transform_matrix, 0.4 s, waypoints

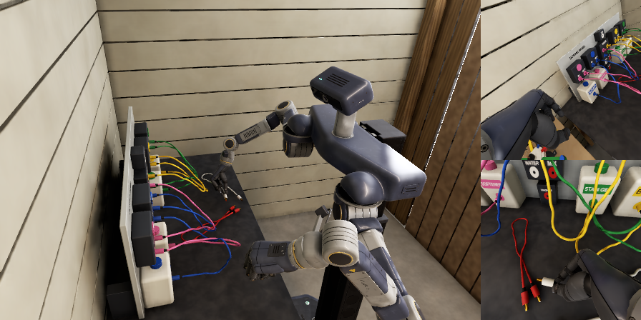R 336 -421 60, -23 55 -80, 92 -16 -37, 0, tips 15 35 126, 17 52 126, 7 45 64, -10 42 57, -21 41 52. L 406 342 386, 12 -25 -96, -88 43 -22, 12, tips 15 -28 124, 16 -66 125, 6 -44 75, -10 -40 66, -21 -39 59. Base. Camera 598 864 1014, -22 -83 -51, -97 24 2
right matrix: 0.330 0.916 -0.230 0.336 0.821 -0.157 0.549 -0.421 0.466 -0.370 -0.803 0.060; gripper: 0.000; thumb: 0.015 0.035 0.126; index: 0.017 0.052 0.126; middle: 0.007 0.045 0.064; ring: -0.010 0.042 0.057; little: -0.021 0.041 0.052
left matrix: -0.468 -0.876 0.116 0.406 -0.867 0.430 -0.251 0.342 0.170 -0.218 -0.961 0.386; gripper: 0.012; thumb: 0.015 -0.028 0.124; index: 0.016 -0.066 0.125; middle: 0.006 -0.044 0.075; ring: -0.010 -0.040 0.066; little: -0.021 -0.039 0.059
base: 0.000 0.000 0.000

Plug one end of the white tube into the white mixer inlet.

right matrix: 0.596 0.760 -0.259 0.341 0.718 -0.360 0.595 -0.363 0.359 -0.540 -0.761 0.064; thumb: 0.016 0.047 0.123; index: 0.018 0.042 0.123; middle: 0.007 0.045 0.065; ring: -0.010 0.042 0.058; little: -0.021 0.041 0.053
left matrix: -0.468 -0.876 0.116 0.406 -0.867 0.430 -0.251 0.341 0.170 -0.218 -0.961 0.386; index: 0.015 -0.066 0.125
